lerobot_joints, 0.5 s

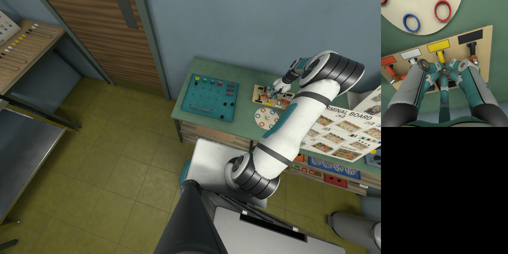R joints 18 55 74 0 50 -38, 678 -203 54, 0 0 -100, 94 34 0, 20, tips 0 -18 146, 17 -6 146, 11 14 146, -11 15 146, -17 -6 146. Torso joints 698. Base. Camera -3 201 818, 35 10 -93, 28 -96 0
{"j1.pos": 18.2, "j2.pos": 55.3, "j3.pos": 74.2, "j4.pos": -0.1, "j5.pos": 50.4, "j6.pos": -38.0, "grip.pos": 12, "thumb_x.pos": 0.0, "thumb_y.pos": -17.6, "thumb_z.pos": 146.5, "index_x.pos": 17.1, "index_y.pos": -5.6, "index_z.pos": 146.4, "middle_x.pos": 10.6, "middle_y.pos": 14.3, "middle_z.pos": 146.4, "ring_x.pos": -10.6, "ring_y.pos": 14.7, "ring_z.pos": 146.5, "little_x.pos": -16.7, "little_y.pos": -5.7, "little_z.pos": 146.3, "t1.pos": 697.8, "forward.pos": 0.0, "left.pos": 0.0, "turn_left.pos": 0.0}

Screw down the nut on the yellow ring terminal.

{"j1.pos": 18.3, "j2.pos": 55.2, "j3.pos": 74.4, "j4.pos": 0.1, "j5.pos": 50.2, "j6.pos": -98.3, "grip.pos": 13, "thumb_x.pos": 0.0, "thumb_y.pos": -17.3, "thumb_z.pos": 146.5, "index_x.pos": 17.0, "index_y.pos": -5.7, "index_z.pos": 146.5, "middle_x.pos": 9.9, "middle_y.pos": 13.9, "middle_z.pos": 146.6, "ring_x.pos": -10.3, "ring_y.pos": 14.5, "ring_z.pos": 145.8, "little_x.pos": -16.6, "little_y.pos": -5.8, "little_z.pos": 146.7, "t1.pos": 697.8, "forward.pos": 0.0, "left.pos": 0.1, "turn_left.pos": 0.0}
